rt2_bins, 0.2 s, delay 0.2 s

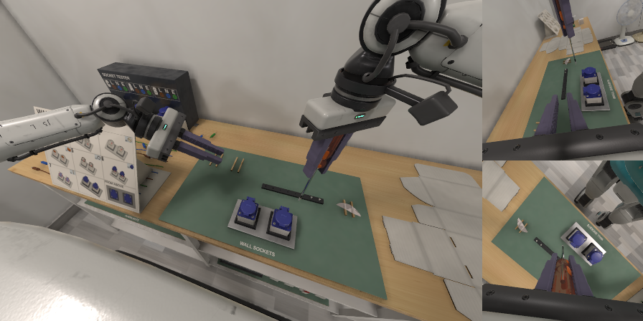R 420 -64 263, 1 0 -100, -58 82 -1, 25. L 431 187 215, 26 -79 -55, -96 -18 -19, 20. Base. Camera 145 24 545, 64 21 -74, 31 -95 0

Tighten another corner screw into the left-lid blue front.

0 125 129 122 129 128 132 255 128 128 128 128 128 128 215 128 128 128
